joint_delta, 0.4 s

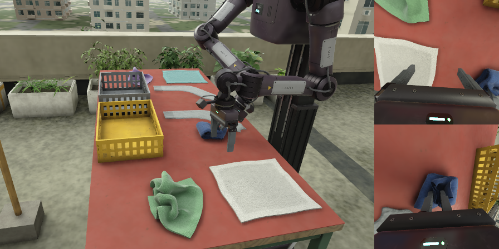R joints 48 -4 -119 89 -74 -79 102, 283 47 835, 61 0 -79, 79 1 61, 19. L joints -16 2 5 115 -18 -99 20, 362 256 902, -1 10 -99, 9 -99 -10, 110. Torso joints 871. Base. Camera 723 1012 1391, -26 -85 -47, -96 27 5

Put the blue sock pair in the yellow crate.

R453528540514501443456501 L500500500500500501500500 B500500500
